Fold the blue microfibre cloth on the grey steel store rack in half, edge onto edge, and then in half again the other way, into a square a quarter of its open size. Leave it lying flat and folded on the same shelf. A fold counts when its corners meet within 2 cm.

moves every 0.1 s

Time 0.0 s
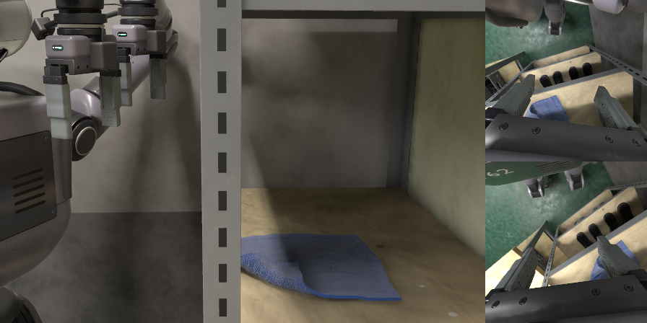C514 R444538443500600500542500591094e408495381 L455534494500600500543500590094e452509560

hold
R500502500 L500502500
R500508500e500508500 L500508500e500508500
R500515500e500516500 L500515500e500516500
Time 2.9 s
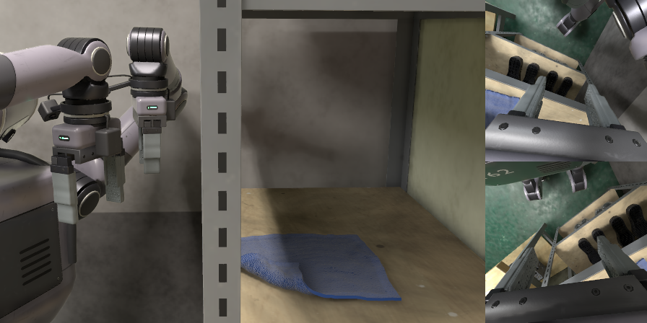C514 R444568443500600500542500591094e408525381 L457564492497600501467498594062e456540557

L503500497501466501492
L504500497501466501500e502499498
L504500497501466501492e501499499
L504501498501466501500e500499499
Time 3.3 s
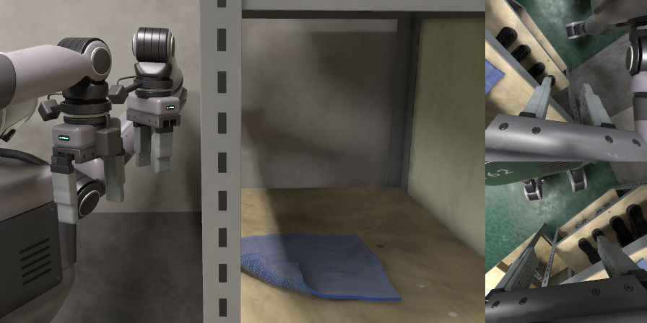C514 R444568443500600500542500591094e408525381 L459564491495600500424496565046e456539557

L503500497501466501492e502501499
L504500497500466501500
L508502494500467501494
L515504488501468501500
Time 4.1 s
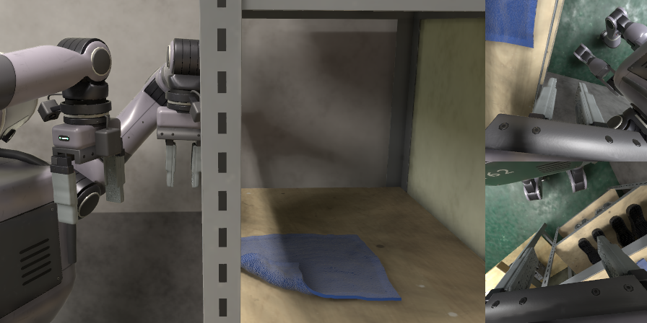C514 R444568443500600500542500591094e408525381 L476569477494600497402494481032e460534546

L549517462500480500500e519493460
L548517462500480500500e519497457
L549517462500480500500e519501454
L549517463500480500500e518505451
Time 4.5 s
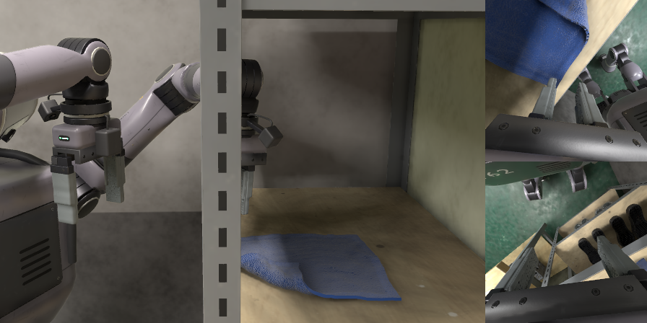C514 R444568443500600500542500591094e408525381 L497576461494600496412493452032e469532527

L547516464500481500500e517509450
L543514466500483500500e515513451
L536512471500486500500e512516456
L527510478500490500500e506514464
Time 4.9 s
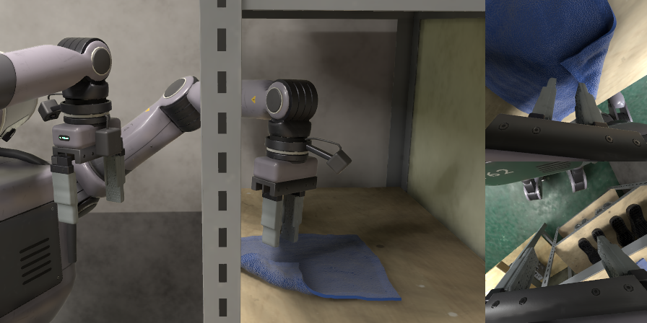C514 R444568443500600500542500591094e408525381 L516582446494600496428493431032e475537506

L517507486500494499500e504510477
L507502494499497499500e503505492
L502500499e500500499
Le499499501
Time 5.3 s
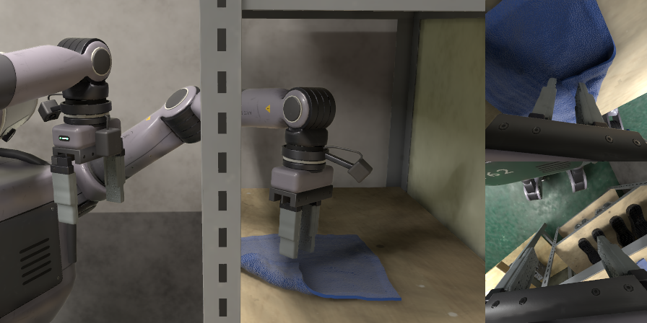C514 R444568443500600500542500591094e408525381 L520584442495600495432493427032e476540499

hold
L500501500500501500500
L500504500500502500500
L500505499500502500500
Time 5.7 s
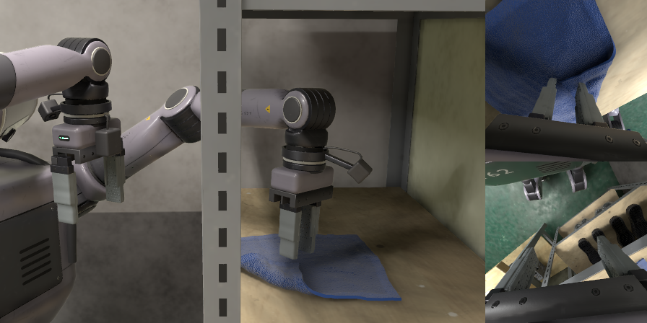C514 R444568443500600500542500591094e408525381 L520585442495600494431493428032e476540500

L500506499500502500500
L500506499500503500500
L500506499
L500505500500501500500
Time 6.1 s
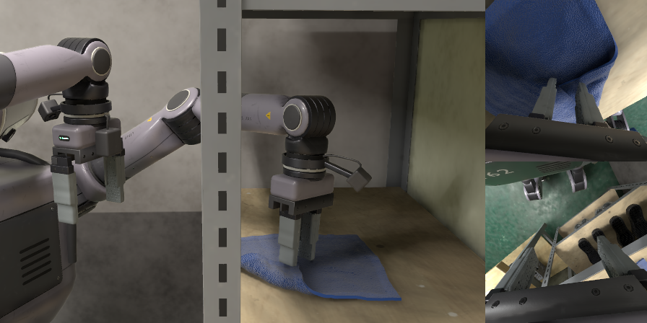C514 R444568443500600500542500591094e408525381 L520587442495600495429493430032e477541500

L500505500
L500506500
L500506500
L500505500
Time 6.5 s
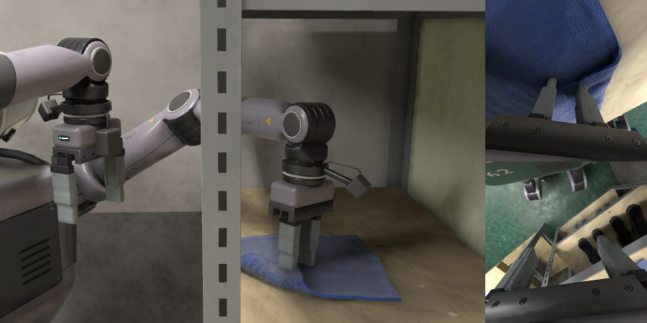C514 R444568443500600500542500591094e408525381 L520590442495600495428493431032e477542501

L500505500
L500506500
L500507500
L500500500
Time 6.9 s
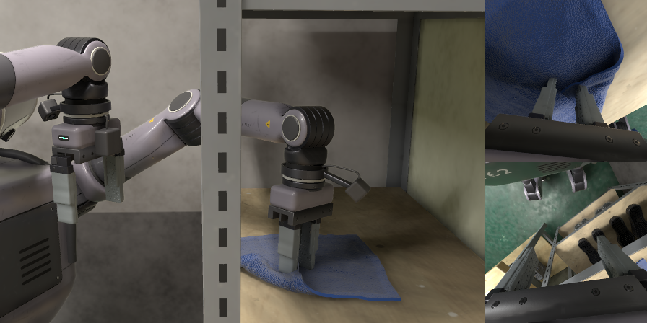C514 R444568443500600500542500591094e408525381 L520591442495600494428493431032e478542501

hold
hold
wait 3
L500500500
L500499500500500500490
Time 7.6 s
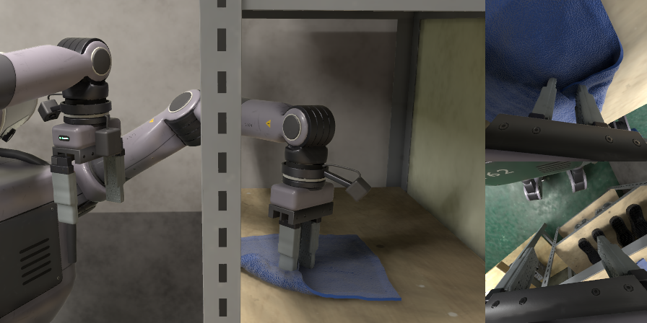C514 R444568443500600500542500591094e408525381 L520591442495600495428493431032e477542501

L500499500500500500490
L500499500500500500490
hold
hold
hold
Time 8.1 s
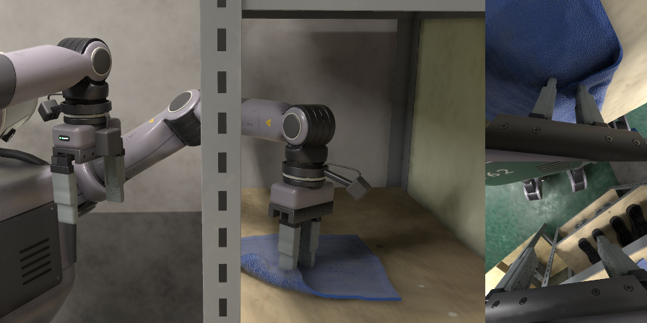C514 R444568443500600500542500591094e408525381 L520590442495600495428493431023e477542501

hold
L500500500500500500490
L500500500500500500490
L500501500500500500494
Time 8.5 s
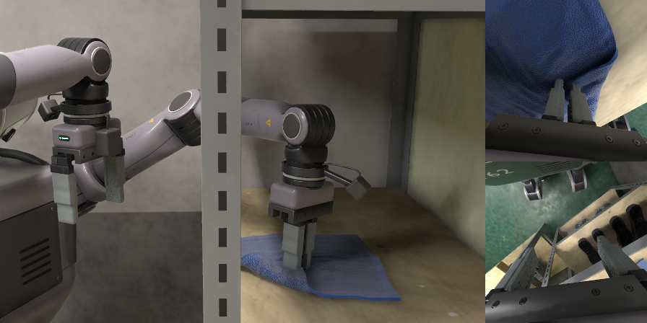C514 R444568443500600500542500591094e408525381 L520590442495600495428493431004e477542501

L500501500500500500494
hold
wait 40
L499494499
L499488499
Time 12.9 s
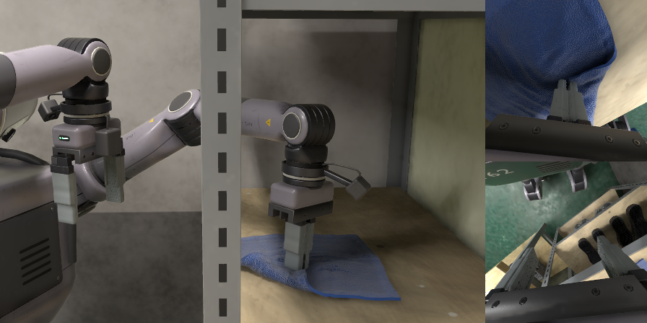C514 R444568443500600500542500591094e408525381 L520589442495600495428493431004e477542501

L499485498
L498486498
L499491499
hold
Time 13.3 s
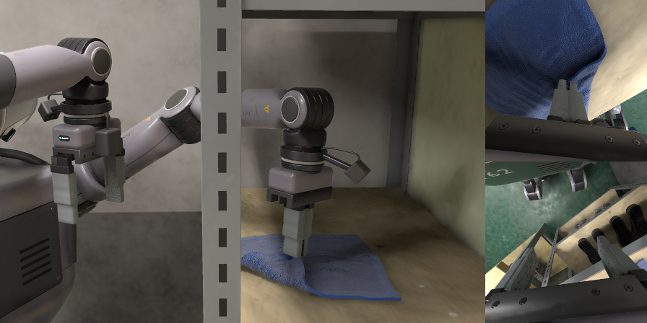C514 R444568443500600500542500591094e408525381 L519584441495600495428493431003e476540499

hold
L500500500
L499498499501500500500
L498490497503500497500
L494481494505500494500
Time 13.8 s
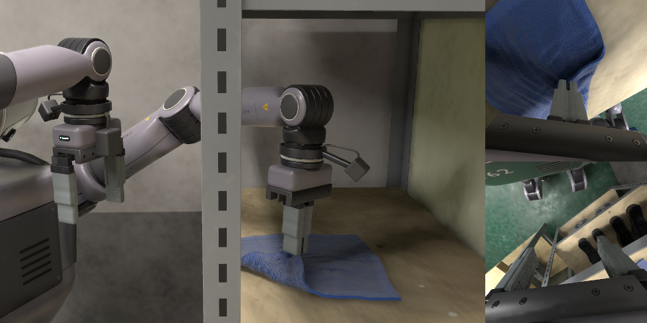C514 R444568443500600500542500591094e408525381 L519582441497600497428495431003e475540497

L485476486508499492500
L478477476510499491500
L472490469510499490500
L470505467510499490500
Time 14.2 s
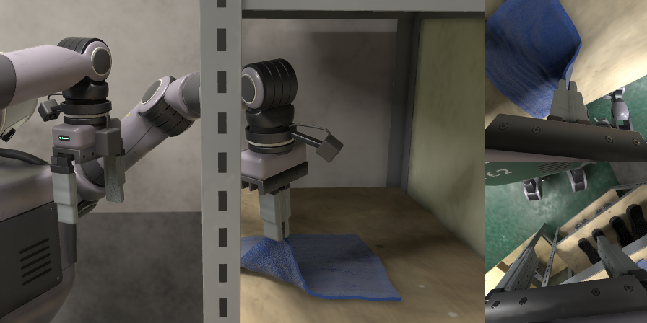C514 R444568443500600500542500591094e408525381 L510574431510599510430514430003e467534486

L473519471508499493500
L478529476505499495500e490501482
L486530486e496501490
L493523493500499500500
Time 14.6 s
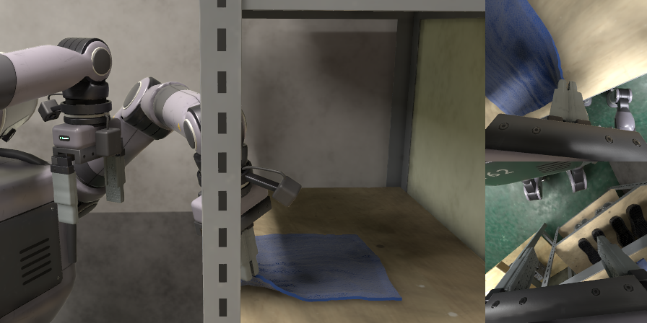C514 R444568443500600500542500591094e408525381 L500584421519596519433526431003e462534478

L498513497
L499504499500500500500
hold
hold
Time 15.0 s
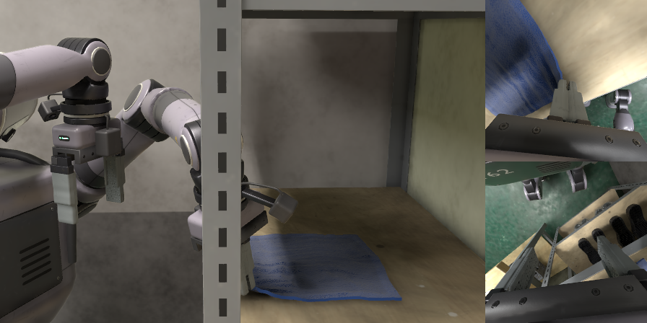C514 R444568443500600500542500591094e408525381 L499588421518597519433526431003e463535478

L501500500500500500521
hold
hold
hold
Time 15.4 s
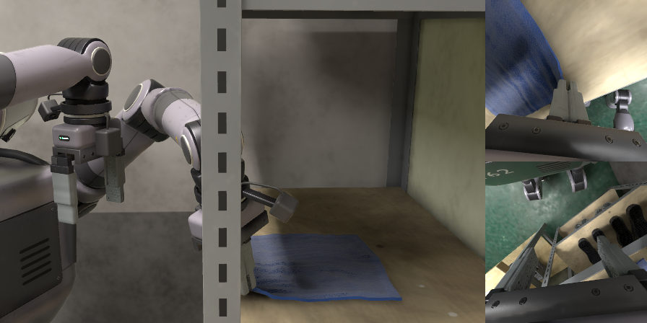C514 R444568443500600500542500591094e408525381 L500588421518597519433526430018e463535478

hold
hold
L499500500
L495501495
L488501488500500500505
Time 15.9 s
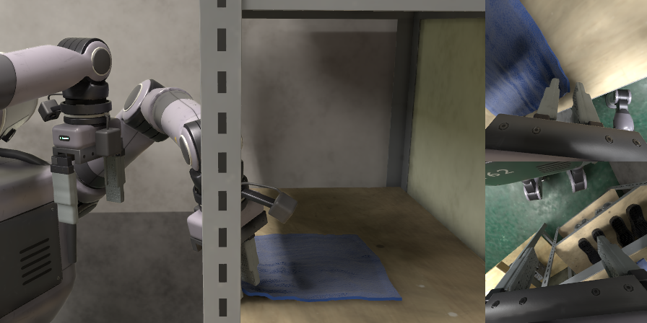C514 R444568443500600500542500591094e408525381 L499588420518597519433526430024e463535477

L487492485499496499500
L492477487497491498508
L502472494494484496500
L512477501492478495500
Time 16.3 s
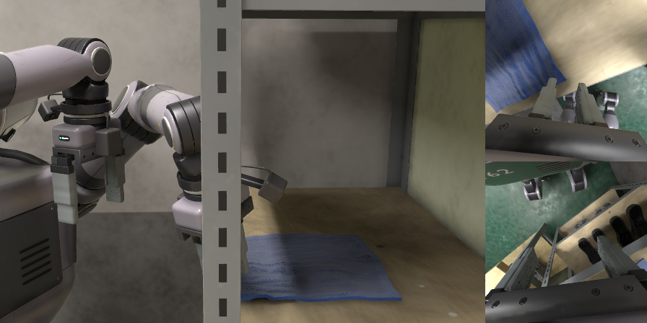C514 R444568443500600500542500591094e408525381 L496580415519597516444524421032e459535473

L519487505491474494500e505500506
L521497505491473493500
L520508505491474493500
L518516505491476494500e512502512
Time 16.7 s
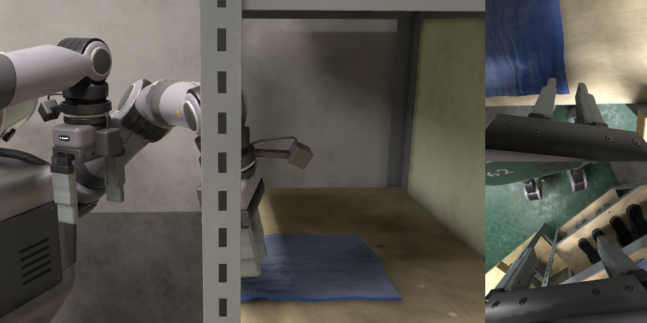C514 R444568443500600500542500591094e408525381 L504578417523597511481516403032e461535476

L514520504493482495500e513504511
L509520502496488497500
L503514500498494499500
L501506500
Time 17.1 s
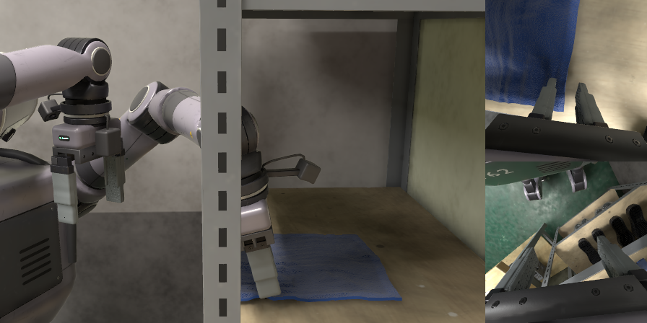C514 R444568443500600500542500591094e408525381 L508586418525596509502508400032e465536479

hold
hold
L500503502
L500507504500499499500
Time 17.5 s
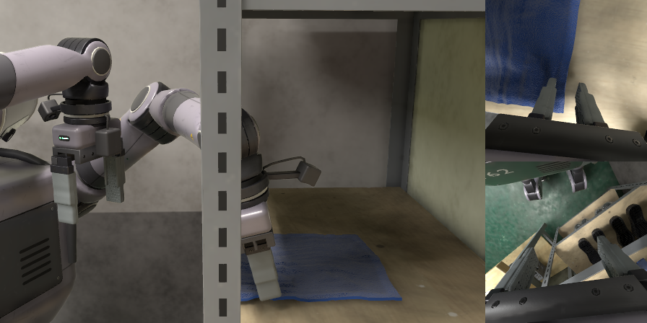C514 R444568443500600500542500591094e408525381 L508587418525596509502508400032e465536480

L501509504
L500509502500499500500
L500509500
L500507500
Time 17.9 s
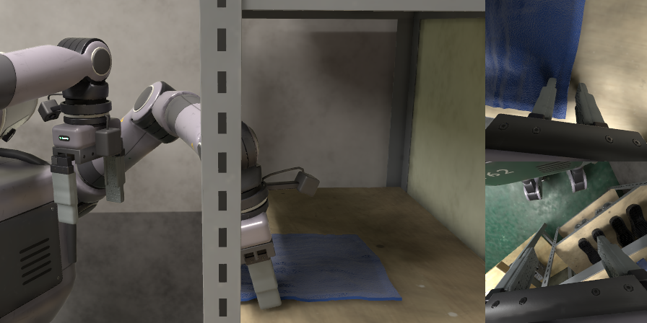C514 R444568443500600500542500591094e408525381 L509591419526596509503508400032e466537481

hold
hold
L500503500501500500468
hold
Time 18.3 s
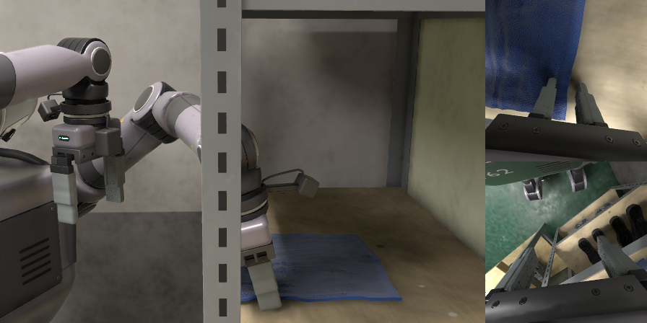C514 R444568443500600500542500591094e408525381 L509591419526596509504508400032e466536481

hold
hold
hold
hold
L499502499
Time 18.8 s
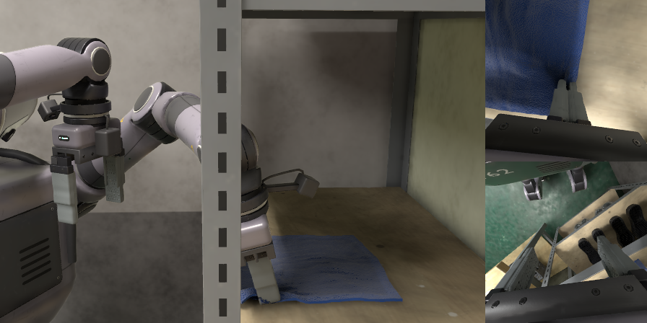C514 R444568443500600500542500591094e408525381 L509591419526596510504509400004e466537481

L499497499
L500491498
L500489494
L500491491
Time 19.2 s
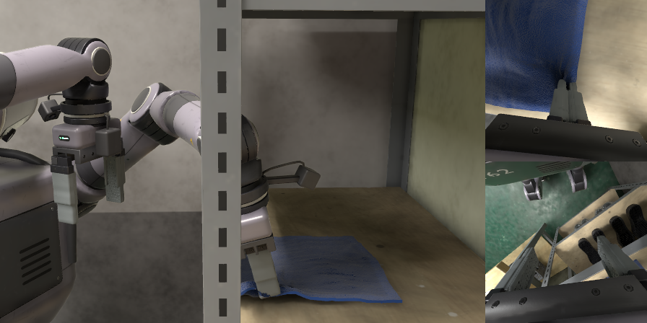C514 R444568443500600500542500591094e408525381 L509588417526596509503509400004e465537479

L500495494
hold
hold
hold
L500491502497496500500
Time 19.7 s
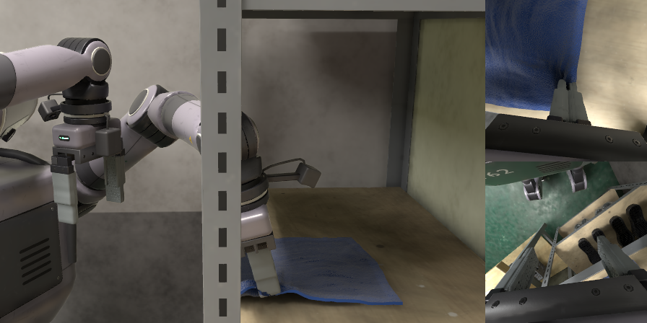C514 R444568443500600500542500591094e408525381 L509587416526596510503509400004e465537477

L500480505495493499500
L499470512493493498500
L497467519491494497500
L497468528490496497500
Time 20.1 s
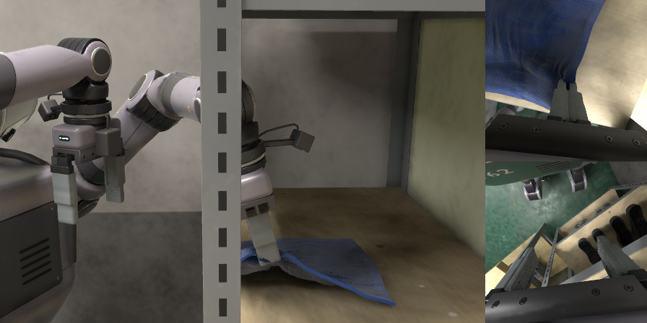C514 R444568443500600500542500591094e408525381 L508575422528596502513498401004e464530486

L497473535490499497500
L496481539490500497500
L495489542491500497500
L496498544491500497500e501504564
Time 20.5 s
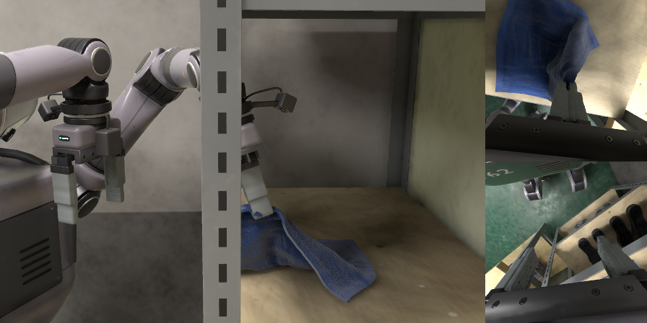C514 R444568443500600500542500591094e408525381 L507566438533594488514483402004e462523512

L496507544491500497500e507517565
L496516542492500497500e505522561
L496523537493500497500e504526553
L497530529e506528540
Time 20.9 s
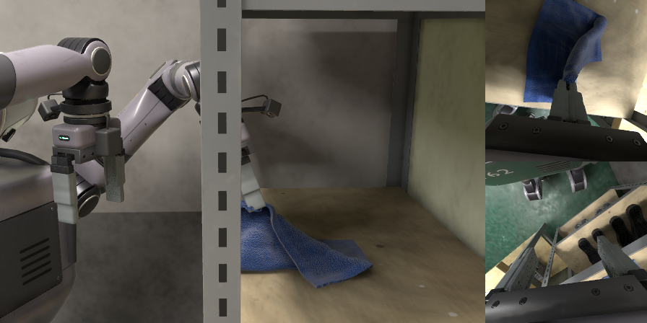C514 R444568443500600500542500591094e408525381 L505572456538590476512470405004e464532539

L498534522
L499529513
L499521507500500500500
L499512503
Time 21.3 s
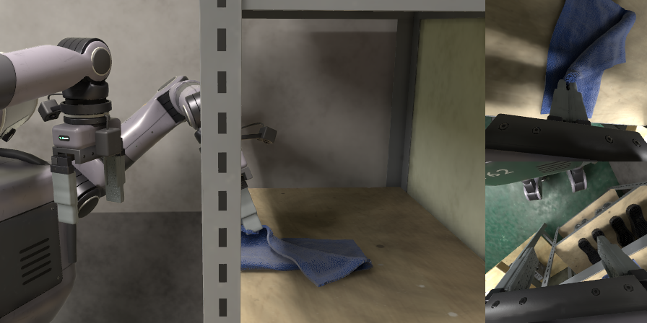C514 R444568443500600500542500591094e408525381 L504585463538589476512469406004e466540547

hold
hold
hold
L501492494
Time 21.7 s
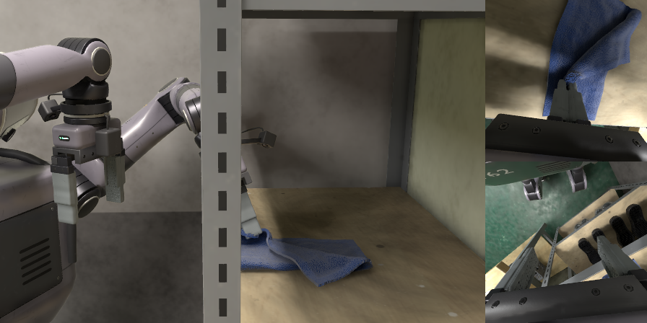C514 R444568443500600500542500591094e408525381 L504585463537589476512469406004e466540547

L501483487
L501476482
L502475482
L501496495
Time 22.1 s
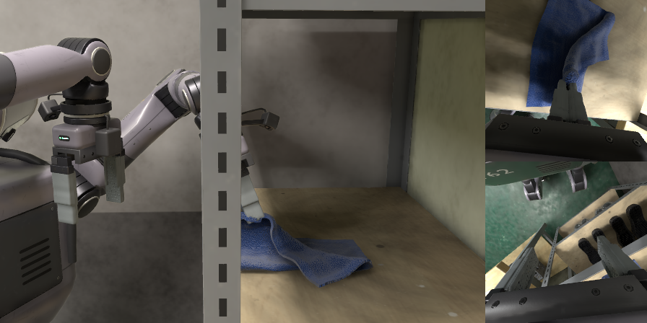C514 R444568443500600500542500591094e408525381 L505576456538589476512469406004e466535540

L499519510
L499526514e499510516
L499521508
L500511503
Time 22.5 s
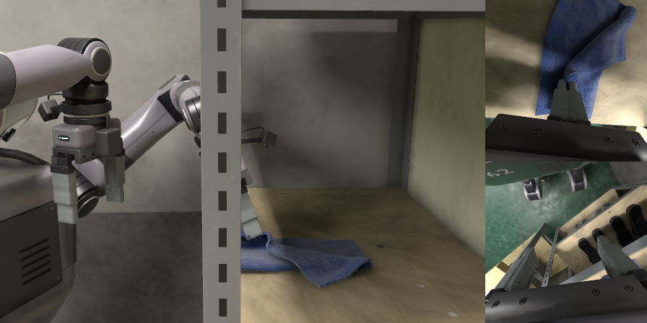C514 R444568443500600500542500591094e408525381 L504586461538589476512469406004e466539544

hold
hold
L499500500
L499500500500500500517
L500500500
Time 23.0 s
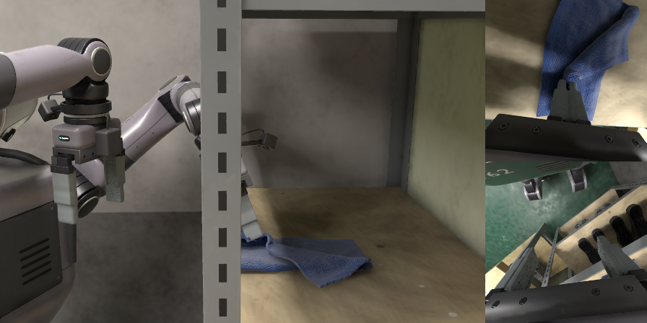C514 R444568443500600500542500591094e408525381 L505586461537590476512469406004e467539545

hold
hold
L500499501
L500492509502500499500
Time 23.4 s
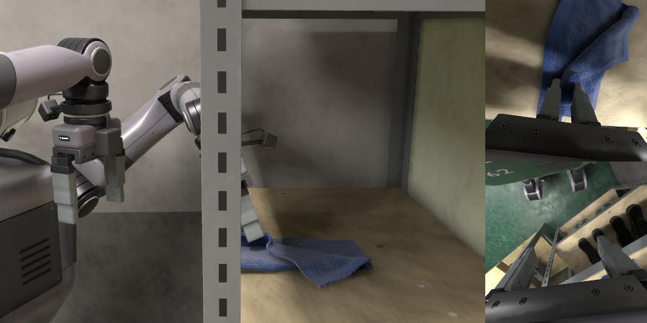C514 R444568443500600500542500591094e408525381 L505586461538589476512469406021e467539545

L501484514505501497511
L507478502515502492500
L515477484524504488500
L523484466523508495500
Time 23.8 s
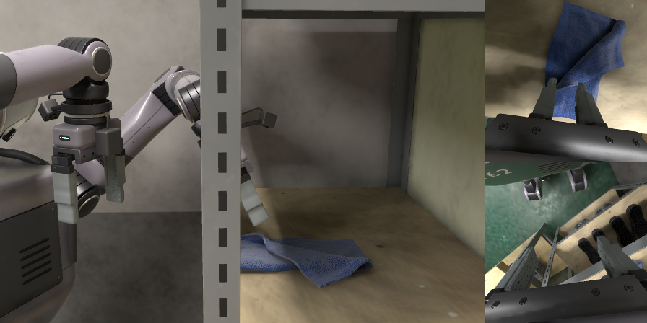C514 R444568443500600500542500591094e408525381 L508577461547588493506489401032e465532535

L530493458516512505500
L530501458509513510500
L527504461505512512503
L526508464503510512500
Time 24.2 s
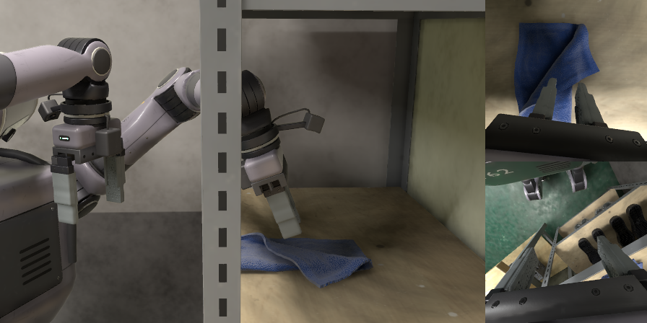C514 R444568443500600500542500591094e408525381 L520576443535593501489506401032e472534509

L525517465502507509500
L522523469501504505500
L517522477
L511516486
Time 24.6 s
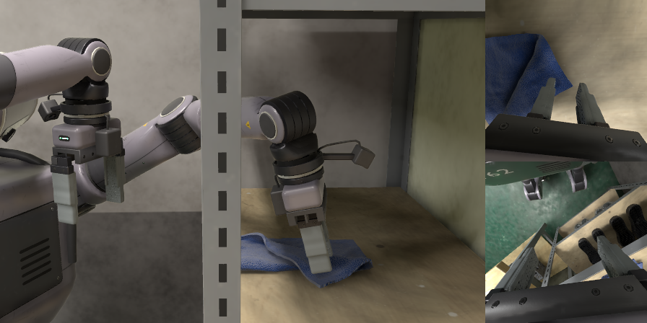C514 R444568443500600500542500591094e408525381 L529584430526597502481507402035e475544489

L505508494
hold
hold
hold
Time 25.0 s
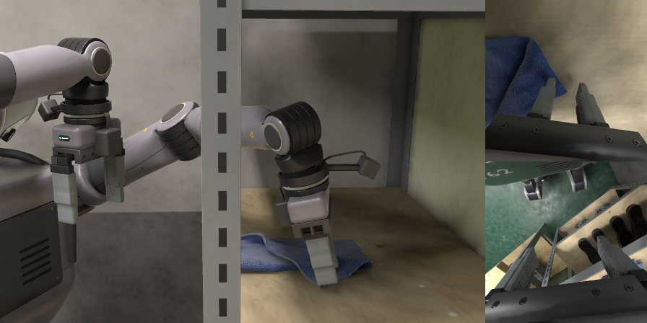C514 R444568443500600500542500591094e408525381 L530586428527596501481507402035e476546487

hold
L501503501500502500500
L501507502
L501510503500502500500
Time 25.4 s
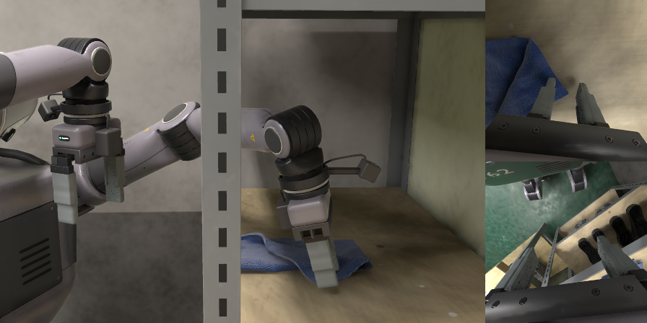C514 R444568443500600500542500591094e408525381 L530588429527596501479507402035e476546488

L501510501
L500508500
L500506500
L500504500
